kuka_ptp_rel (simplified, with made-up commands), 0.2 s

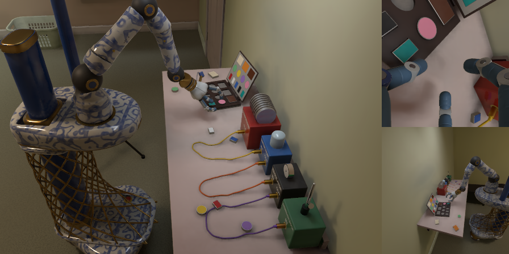R joints -39 44 -4 123 24 -33 55, 534 264 67, 70 19 -69, 57 -73 37, 55, tips 0 -35 146, 31 18 146, -31 17 147. Torso joints 589. Base. Camera 573 -1028 1002, -9 76 -65, 99 12 0

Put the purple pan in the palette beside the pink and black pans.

PTP_REL {A1 3.26, A2 -1.08, A3 -1.17, A4 2.40, A5 -0.34, A6 -1.66, A7 1.19}
GRIP(55.2)
